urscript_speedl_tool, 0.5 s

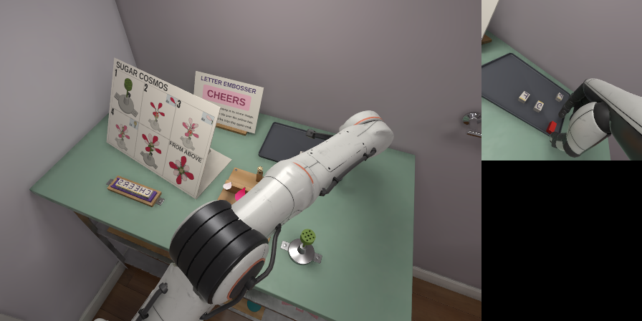R 301 689 539, 0 100 -2, 40 2 91, 21, tips 21 37 176, 22 96 178, 9 62 106, -14 57 94, -30 55 84. Base. Camera 1634, 0 78 62, 100 0 0

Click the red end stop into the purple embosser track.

speedl(in_tool([-0.001, 0.004, 0.010, 0.00, 0.00, -0.02]), a=5)
rq_move(217)
set_thumb([0.000, 0.000, 0.000])
set_index([0.000, 0.000, 0.000])
set_middle([0.000, 0.000, 0.000])
set_ring([0.000, 0.000, 0.000])
set_little([0.000, 0.000, 0.000])
set_base([0.000, 0.000, 0.000])
